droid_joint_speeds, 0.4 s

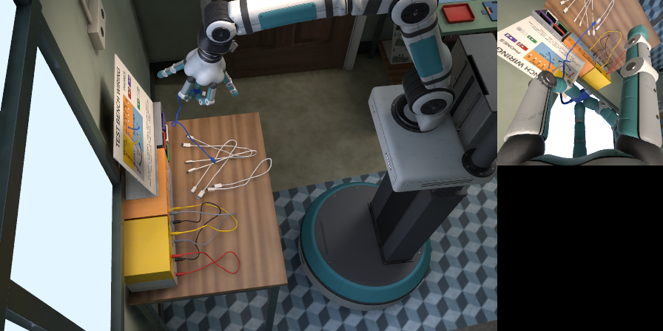R joints 2 17 84 1 61 -82, 683 -18 1358, 30 0 -95, 18 98 5, 16, tips 0 -14 132, 99 -32 141, 6 14 133, -11 15 132, -98 -32 141. Torso joints 849. Base. Camera 628 781 2360, -5 -49 -87, -99 11 0

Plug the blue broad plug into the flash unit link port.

[-0.01, 0.00, -0.06, -0.02, 0.05, -0.01, 0.99, 0.000, 0.000, 0.000, 0.000, 0.000, 0.000, 0.000, 0.000, 0.000, 0.000, 0.000, 0.000, 0.000, 0.000, 0.000, 0.000, 0.000, 0.000, 0.000]
